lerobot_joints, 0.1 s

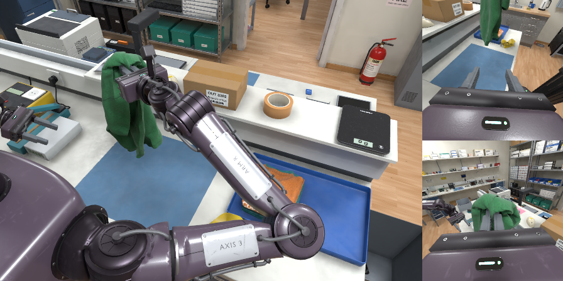R joints 78 57 -50 131 -36 -5 105, 463 19 575, 48 87 -12, 88 -48 0, 5. L joints 65 110 -83 112 -32 59 45, 377 340 301, 28 -86 -42, -95 -31 0, 59. Torso joints 861. Base. Camera -42 -437 975, 64 28 -72, 40 -92 -1
{"right_j1.pos": 78.3, "right_j2.pos": 57.4, "right_j3.pos": -50.0, "right_j4.pos": 130.7, "right_j5.pos": -35.6, "right_j6.pos": -4.7, "right_j7.pos": 104.8, "right_grip.pos": 5, "left_j1.pos": 64.8, "left_j2.pos": 109.5, "left_j3.pos": -82.8, "left_j4.pos": 112.3, "left_j5.pos": -31.9, "left_j6.pos": 58.6, "left_j7.pos": 44.6, "left_grip.pos": 54, "t1.pos": 860.9, "forward.pos": 0.0, "left.pos": 0.0, "turn_left.pos": 0.0}

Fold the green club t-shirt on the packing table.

{"right_j1.pos": 79.2, "right_j2.pos": 56.0, "right_j3.pos": -49.4, "right_j4.pos": 131.3, "right_j5.pos": -35.7, "right_j6.pos": -7.5, "right_j7.pos": 106.3, "right_grip.pos": 3, "left_j1.pos": 64.8, "left_j2.pos": 109.6, "left_j3.pos": -82.8, "left_j4.pos": 112.4, "left_j5.pos": -31.9, "left_j6.pos": 58.6, "left_j7.pos": 44.6, "left_grip.pos": 54, "t1.pos": 860.9, "forward.pos": 0.0, "left.pos": 0.0, "turn_left.pos": 0.0}
